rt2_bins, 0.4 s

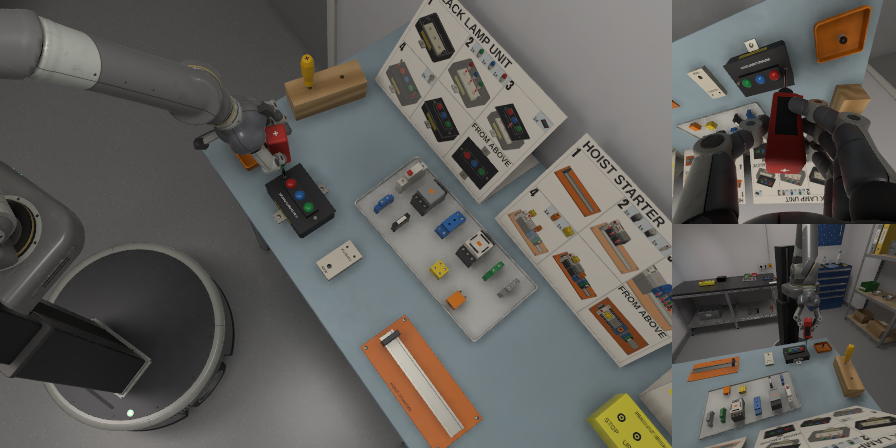R 511 -288 211, 32 -25 -92, 65 76 2, 36, tips 0 -29 176, 30 14 175, 0 30 178, -30 26 178. Camera 124 -696 1287, 28 18 -94, 56 -83 0

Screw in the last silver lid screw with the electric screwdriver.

0 128 128 144 128 128 130 220 128 126 129 128 129 128 128 130 129 128 129 128
